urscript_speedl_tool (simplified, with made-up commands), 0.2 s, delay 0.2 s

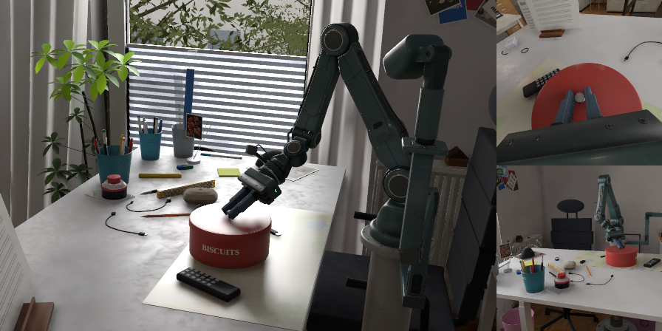R -16 551 1326, -71 57 -42, -51 0 86, 20. Camera 658, 2 31 95, 100 -5 0

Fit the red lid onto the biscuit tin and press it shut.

speedl(in_tool([0.002, 0.000, -0.007, 0.00, 0.00, 0.00]), a=5)
rq_move(174)
